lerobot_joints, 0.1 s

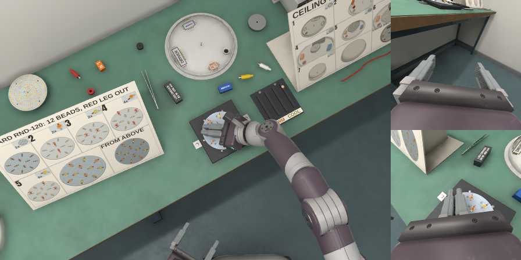R joints -22 55 7 65 73 41 73, 596 179 837, 22 77 -60, 96 -27 1, 7. L joints 71 46 48 123 -91 -70 143, 289 205 738, 82 -51 -26, -53 -85 2, 94. Torso joints 549. Base. Camera 238 216 2218, 25 0 -97, -2 -100 0
{"right_j1.pos": -22.0, "right_j2.pos": 54.8, "right_j3.pos": 7.3, "right_j4.pos": 64.6, "right_j5.pos": 73.3, "right_j6.pos": 41.1, "right_j7.pos": 73.5, "right_grip.pos": 7, "left_j1.pos": 70.5, "left_j2.pos": 46.2, "left_j3.pos": 47.9, "left_j4.pos": 122.6, "left_j5.pos": -90.6, "left_j6.pos": -70.4, "left_j7.pos": 142.6, "left_grip.pos": 100, "t1.pos": 548.6, "forward.pos": 0.0, "left.pos": 0.0, "turn_left.pos": 0.0}

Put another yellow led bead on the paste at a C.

{"right_j1.pos": -21.9, "right_j2.pos": 55.2, "right_j3.pos": 7.3, "right_j4.pos": 64.3, "right_j5.pos": 73.3, "right_j6.pos": 41.0, "right_j7.pos": 73.6, "right_grip.pos": 8, "left_j1.pos": 70.5, "left_j2.pos": 46.2, "left_j3.pos": 47.9, "left_j4.pos": 122.6, "left_j5.pos": -90.6, "left_j6.pos": -70.4, "left_j7.pos": 142.6, "left_grip.pos": 100, "t1.pos": 548.6, "forward.pos": -0.1, "left.pos": 0.0, "turn_left.pos": 0.0}
